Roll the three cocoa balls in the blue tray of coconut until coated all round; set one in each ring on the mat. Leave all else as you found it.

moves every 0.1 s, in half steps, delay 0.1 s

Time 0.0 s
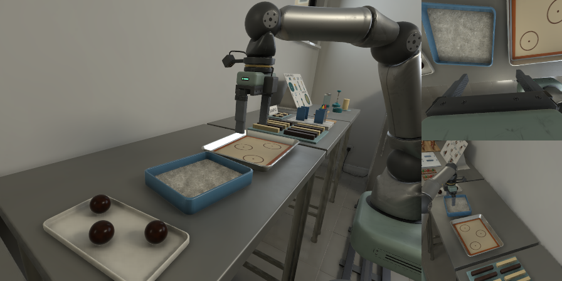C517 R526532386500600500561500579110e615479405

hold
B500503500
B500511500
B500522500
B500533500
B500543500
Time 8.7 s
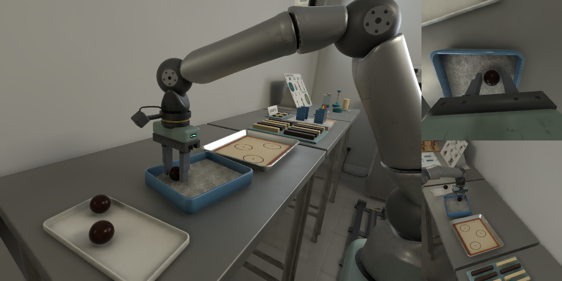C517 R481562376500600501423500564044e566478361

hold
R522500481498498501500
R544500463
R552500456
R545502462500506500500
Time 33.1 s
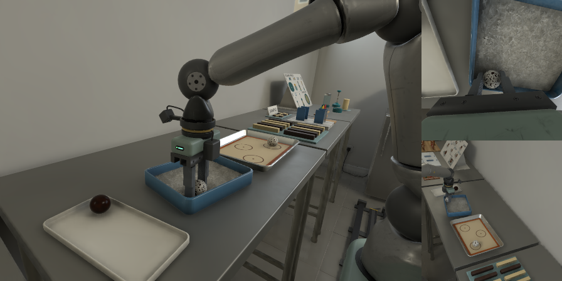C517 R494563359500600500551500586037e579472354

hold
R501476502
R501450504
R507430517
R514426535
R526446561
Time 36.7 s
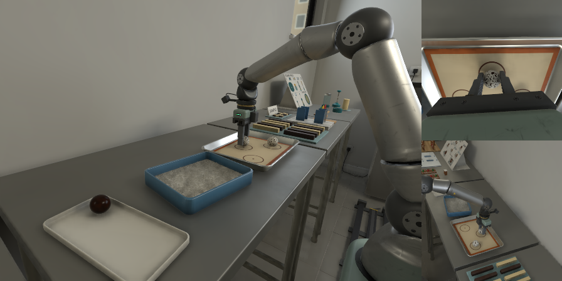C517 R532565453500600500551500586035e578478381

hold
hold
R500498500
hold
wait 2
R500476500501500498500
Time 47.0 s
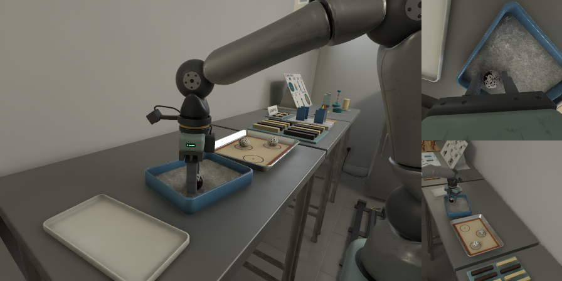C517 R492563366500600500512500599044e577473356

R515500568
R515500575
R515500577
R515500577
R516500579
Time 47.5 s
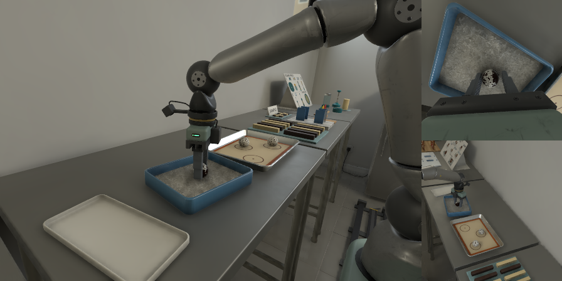C517 R496562384500600500520500598045e578473360

R514500573500494500500
R509500545500468500500
R502500514500438500500
R499500498500426500500
R499500498500424500500
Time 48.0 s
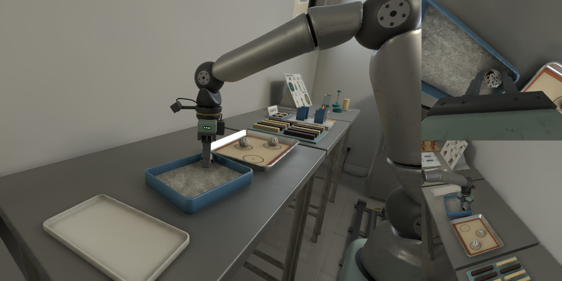C517 R499562399500600500495500600044e577474365

R500500500501424502500
R503500497501430502500
R521500478502458499500
R539500456502486499500
R547500445500498500500
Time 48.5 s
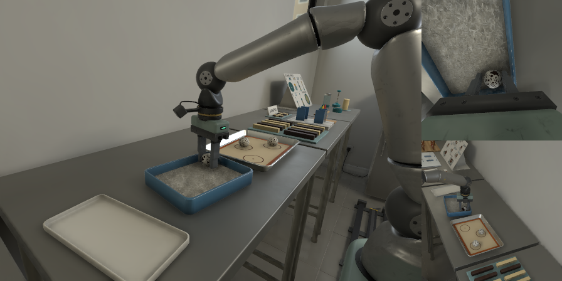C517 R500563398499600500439500579045e580473365

R544500448500508500500
R526500468500546500500
R507500490498586501500
R498502501498602499500
R500500500499604498500
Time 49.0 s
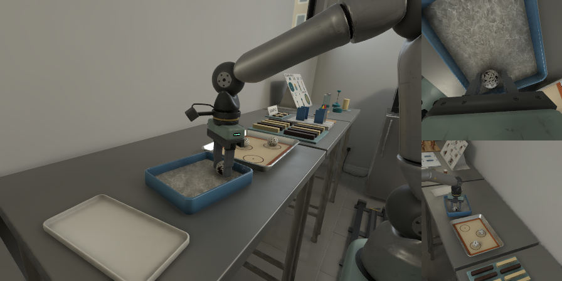C517 R509563387499600500467500594044e589470358

R500500500500606500500
R499500496500598500500
R492500479500560500500
R482500459500520500500
R469500440
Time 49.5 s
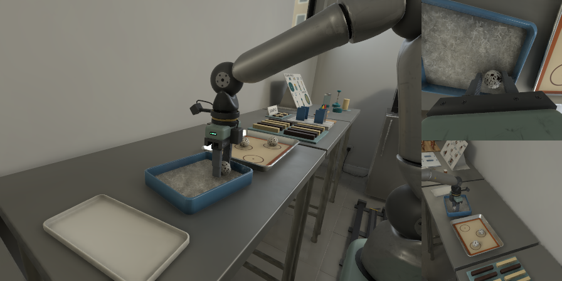C517 R508563385500600500550500587045e588470357

R459500428
R455500423
R457500427
R464500439
R473500456
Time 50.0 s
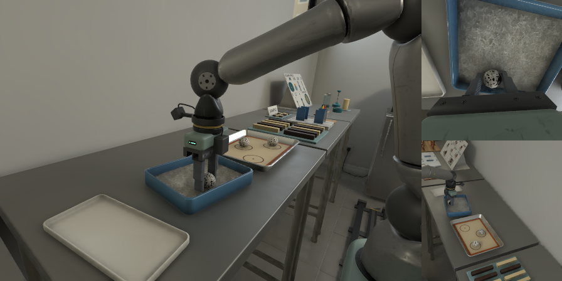C517 R498563366500600500551500586044e582472355

R485500477
R496500493
hold
R500500500500500500497
R500500500500500500496
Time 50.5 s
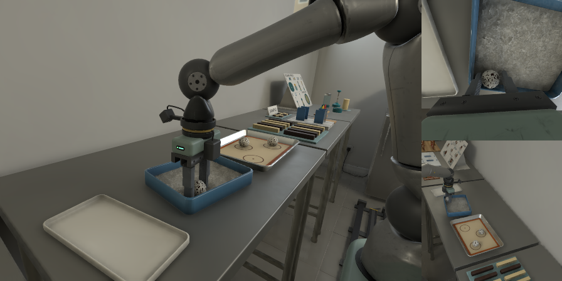C517 R494563359500600500551500586044e579472355

hold
R500500500500500500497
hold
R501500502500500500497
hold
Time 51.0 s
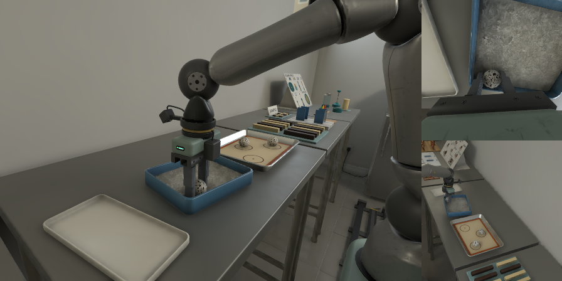C517 R494563359500600500551500586038e579472355

hold
hold
hold
R500476500
R501450502498500501500
R510430514
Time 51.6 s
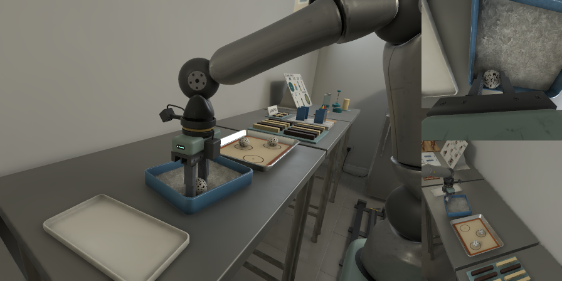C517 R494562360500600500551500586036e580472355

R521426531
R538444554
R550472573
R554490582
R554498582
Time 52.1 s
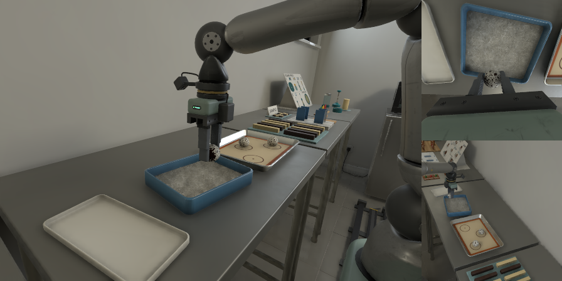C517 R502545371500600499551501586035e589470354

R556500582
R556500582
R554500582
R555502584
R557502584
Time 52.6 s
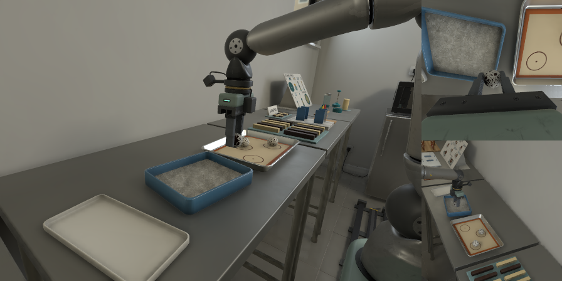C517 R518545394499600499551501586035e597468355

R556502582
R554504582
R554508580
R543516565
R532520547
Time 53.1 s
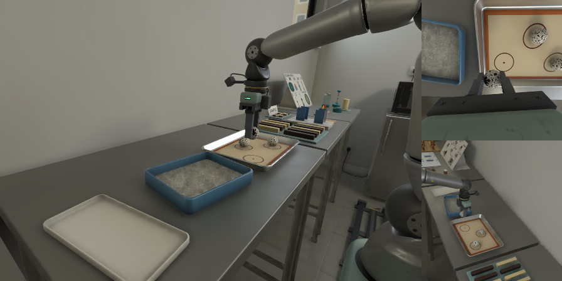C517 R533546417500600499551501586035e598468358

R518522528
R510518512
R503510503
hold
hold
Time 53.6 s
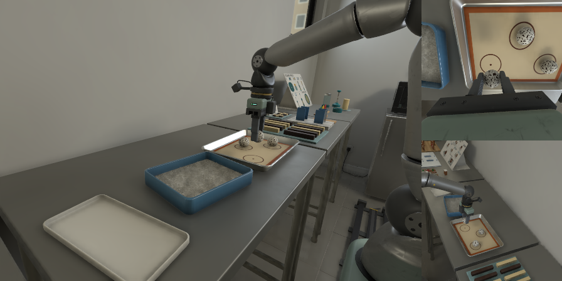C517 R538551424500600499551501586035e597469360

hold
R496524499502500499500
R491548498
R491556498
R495552497
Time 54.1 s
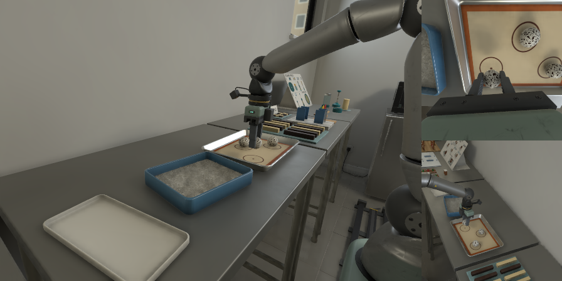C517 R537558424500600500551500586035e595469361

R498538499
R500522500500500500517
hold
R500502500
hold
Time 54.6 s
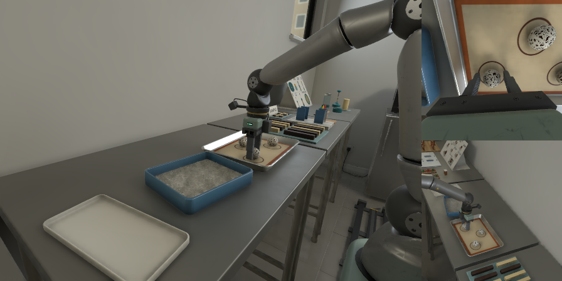C517 R537565424500600500551500586052e593470363

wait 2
R500478500
R500456500
R500436500
R500422500
R500416500
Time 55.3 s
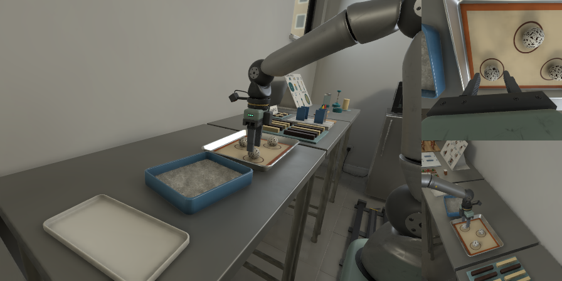C517 R536557424500600500551500586052e595469361

R500418500
R500434500
R501454498
R500478500
hold
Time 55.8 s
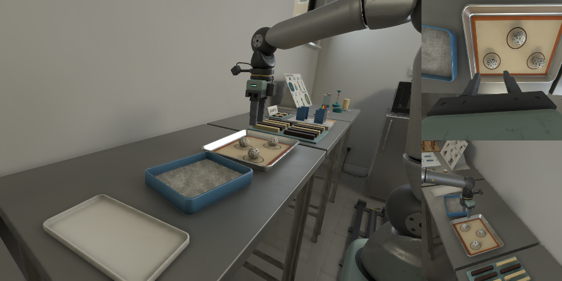C517 R537538424500600500551500586052e598468358

R500500500
R500500500
hold
hold
hold
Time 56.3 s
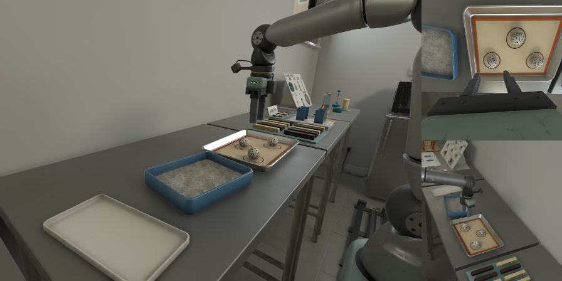C517 R537536424500600500551500586052e598468358

hold
hold
hold
hold
hold
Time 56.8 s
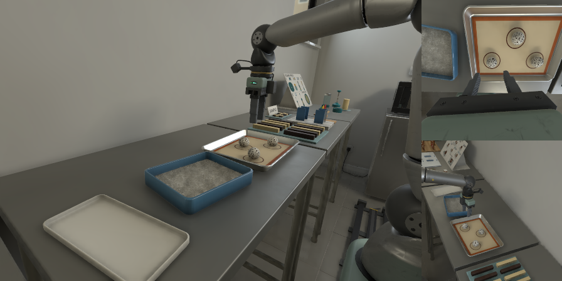C517 R537536424500600500551500586052e598468358

done
